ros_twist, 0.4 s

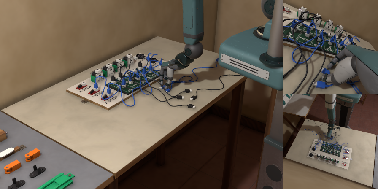R 517 65 15, 6 23 -97, 98 -21 1, 11, tips 16 29 125, 16 65 125, 6 44 74. Base. Camera -654 1175 867, 67 -56 -49, -64 -76 -1

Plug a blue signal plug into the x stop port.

twist: {linear: {x: 0.000, y: 0.000, z: -0.002}, angular: {x: 0.00, y: 0.00, z: 0.00}}
gripper: {position: 0.005}
thumb: {thumb_x: -0.002, thumb_y: 0.012, thumb_z: -0.001}
index: {index_x: 0.000, index_y: -0.007, index_z: 0.000}
middle: {middle_x: 0.000, middle_y: 0.000, middle_z: 0.000}
cmd_vel: {linear: {x: 0.000, y: 0.000}, angular: {z: 0.000}}
